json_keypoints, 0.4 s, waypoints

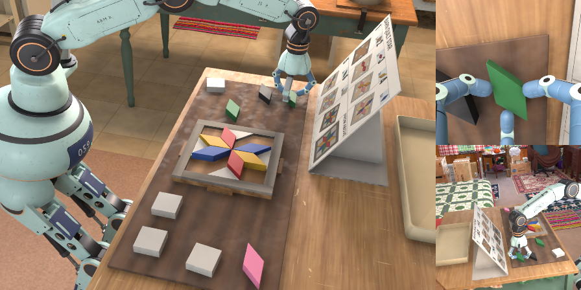R 600 248 25, 0 0 -100, 79 -61 0, 41, tips 0 -30 133, 24 14 132, -24 12 132. Base. Camera 639 -948 750, -16 77 -62, 97 23 4
{"arm": {"points": [600.4, 247.8, 145.0, 576.0, 266.0, 25.0, 624.0, 229.1, 25.0], "thumb": [0.0, -30.2, 133.1], "index": [24.3, 13.5, 132.3], "middle": [-24.0, 12.2, 132.2]}, "base": [0.0, 0.0, 0.000]}

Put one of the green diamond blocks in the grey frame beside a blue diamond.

{"arm": {"points": [586.8, 209.0, 189.5, 570.0, 224.2, 69.6, 603.3, 193.3, 69.5], "thumb": [0.0, -27.0, 131.8], "index": [17.3, 9.5, 129.3], "middle": [-17.4, 10.1, 129.4]}, "base": [-0.1, 0.0, 0.000]}
